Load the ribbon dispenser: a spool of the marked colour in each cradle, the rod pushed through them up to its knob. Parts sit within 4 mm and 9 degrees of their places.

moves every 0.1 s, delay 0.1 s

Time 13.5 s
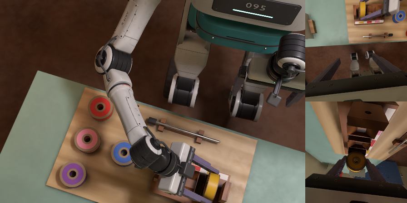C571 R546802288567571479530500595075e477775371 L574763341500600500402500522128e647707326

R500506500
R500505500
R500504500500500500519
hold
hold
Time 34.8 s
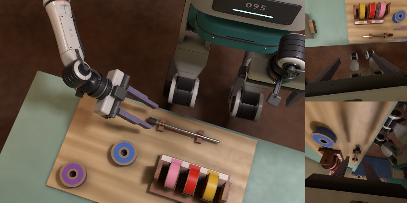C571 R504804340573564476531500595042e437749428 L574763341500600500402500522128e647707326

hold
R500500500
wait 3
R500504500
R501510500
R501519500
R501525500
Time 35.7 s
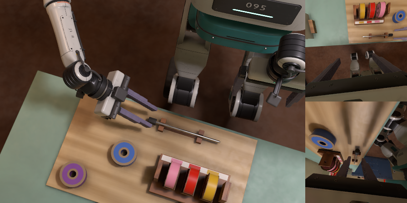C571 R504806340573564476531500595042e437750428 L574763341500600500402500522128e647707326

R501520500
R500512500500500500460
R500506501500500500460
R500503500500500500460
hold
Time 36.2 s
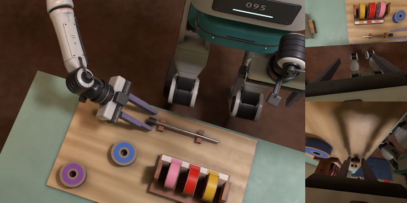C571 R505815340573564477531500595042e438754427 L574763341500600500402500522128e647707326

R499500500500500500461
hold
hold
hold
hold
R500496500
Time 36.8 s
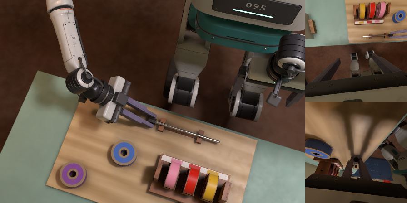C571 R504816340573564477531500595021e438754427 L574763341500600500402500522128e647707326

R497492501
R486486502
R473483502
R461485499
R454488496
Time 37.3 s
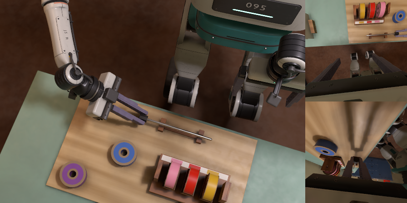C571 R496809340573564477531500595021e437750429 L574763341500600500402500522128e647707326

R452491492
R452493489
R452494485
R453496482
R455498478
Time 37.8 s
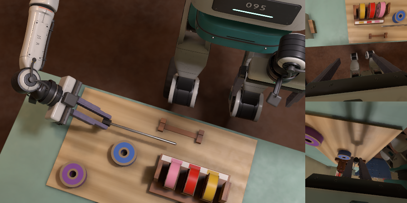C571 R469805334574564477530500595021e438752424 L574763341500600500402500522128e647707326

R458498473
R468499470
R479500470
R492501478
R501501488
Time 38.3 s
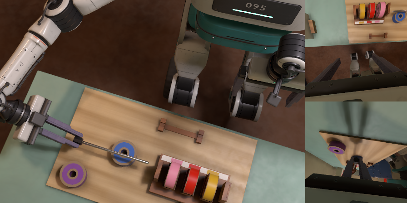C571 R451804319574563477530500595021e445756396 L574763341500600500402500522128e647707326

R503501495
R503500498
hold
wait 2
R501499500
R504499499
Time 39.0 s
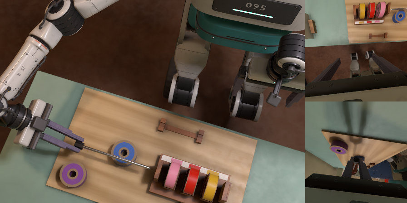C571 R452804318573564477531500595021e445756396 L574763341500600500402500522128e647707326

R505499499
R505499499
R505499499
R506499498
R506499498
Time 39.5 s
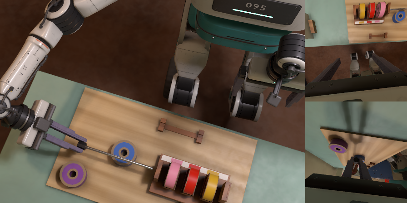C571 R455804317573564477531500595021e445757397 L574763341500600500402500522128e647707326

R506499498
R505500499
R505500499
R505500498
hold
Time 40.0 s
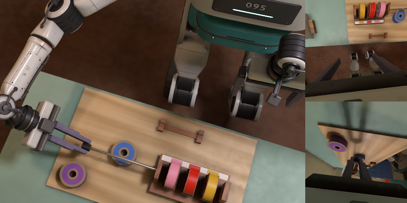C571 R458803317573564477531500595021e444757398 L574763341500600500402500522128e647707326

hold
R501500500
R505499499
R511499497
R520500493
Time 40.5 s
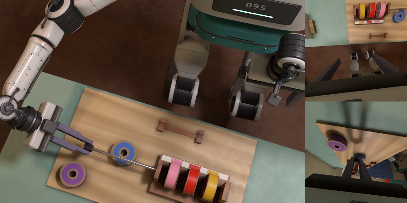C571 R459803316573564477530500595021e444758399 L574763341500600500402500522128e647707326

R530500490e499502501
R535500489
R536499488
R536500488
R536500488
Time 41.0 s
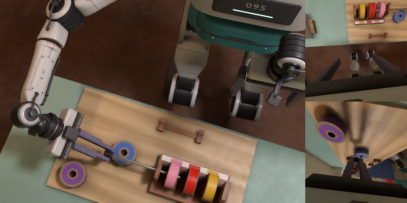C571 R478804310573564477531500595021e445760399 L574763341500600500402500522128e647707326

R537499488
R536499489
R532499490
R527500491
R521500493
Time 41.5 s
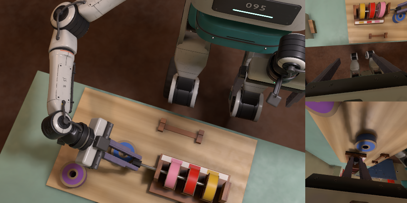C571 R497804304573564477531500595021e448763394 L574763341500600500402500522128e647707326

R516499495499500499500
R512499496
R510500497
R506499497
R504499499
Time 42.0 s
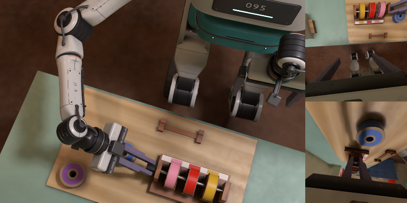C571 R505804301573564476531500595021e450764392 L574763341500600500402500522128e647707326

R502500500
hold
R501500500
hold
R501500500500500500524
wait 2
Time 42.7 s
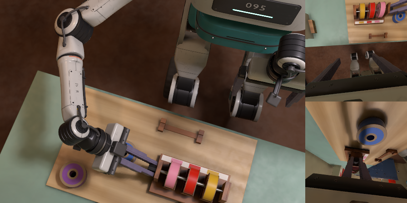C571 R505804301573564476531500595021e450764392 L574763341500600500402500522128e647707326

hold
hold
hold
R499500500
R497499501
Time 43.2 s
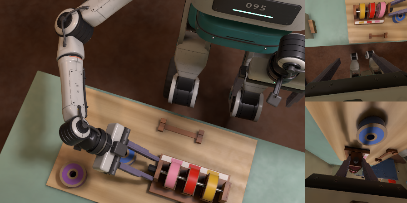C571 R505804301573564476531500595045e450764392 L574763341500600500402500522128e647707327

R493497502
R486491505
R478485507500500500540
R473478508500500500540
R471472509500500500540
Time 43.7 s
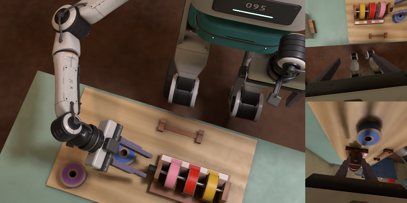C571 R498798304573564476531500595045e447761395 L574763341500600500402500522128e647707326

R471468509500499500540
R473467509501499500540
R481475507501500500540
R490485504500500500540
R496494501500500500540
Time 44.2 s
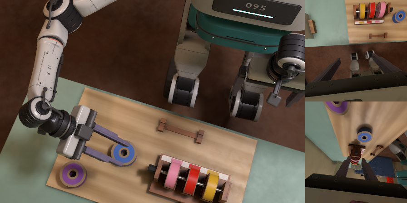C571 R485784308573564477530500595045e444755397 L574763341500600500402500522128e647707326

R499499500500500500540
R500501500500500500540
R500500500500500500540
R500500500500500500540
R500500500500500500527
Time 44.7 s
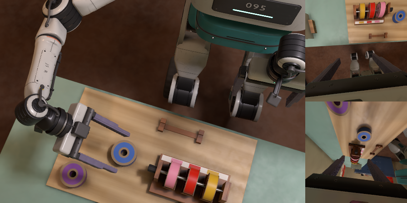C571 R484782308573564477530500595101e444754397 L574763341500600500402500522128e647707326

hold
hold
hold
hold
hold
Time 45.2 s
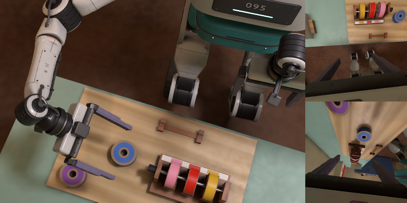C571 R484782308573564477530500595128e444754397 L574763341500600500402500522128e647707326

hold
hold
hold
hold
hold
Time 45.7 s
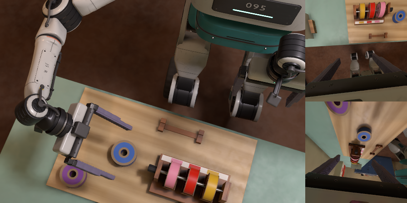C571 R484782308573564477530500595128e444754397 L574763341500600500402500522128e647707326

done
